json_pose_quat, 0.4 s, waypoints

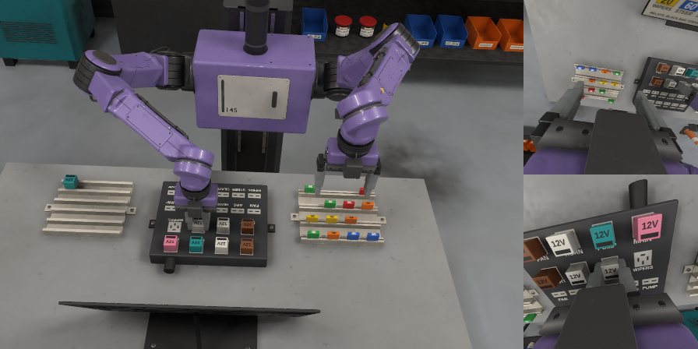R 514 -113 62, 0 0 -100, 2 -100 0, 28. L 548 203 257, 0 0 -100, 0 -100 0, 94. Base. Camera 1230 15 1030, -68 2 -74, -3 100 5
{"right": {"position": [0.514, -0.113, 0.062], "rotation": [0.000, -1.000, -0.009, 0.001], "gripper": 0.028}, "left": {"position": [0.548, 0.203, 0.257], "rotation": [0.000, -1.000, 0.000, 0.000], "gripper": 0.094}, "base": [0.000, 0.000, 0.000]}

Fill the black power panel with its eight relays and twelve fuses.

{"right": {"position": [0.514, -0.113, 0.069], "gripper": 0.046}}
